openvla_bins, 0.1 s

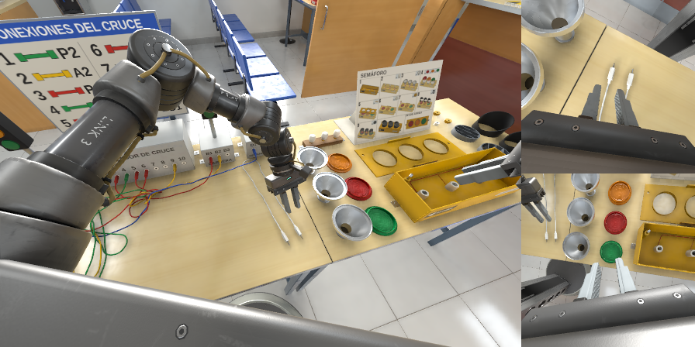R 431 3 404, -24 30 92, 81 -46 36, 26. L 99 102 606, 27 89 36, -87 39 -31, 25. Base. Camera 615, 0 -62 -78

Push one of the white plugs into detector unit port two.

128 128 128 128 128 128 60 128 132 132 128 128 128 57 128 128 128
